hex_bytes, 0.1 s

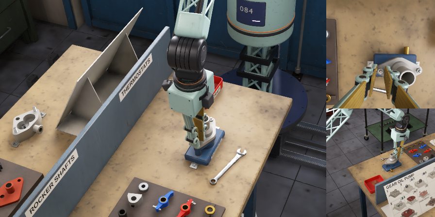R -2 1196 1134, 3 100 6, 54 -7 84, 20. Camera 1296, -6 68 73, 100 9 0

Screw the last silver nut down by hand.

80180080083381760CE24
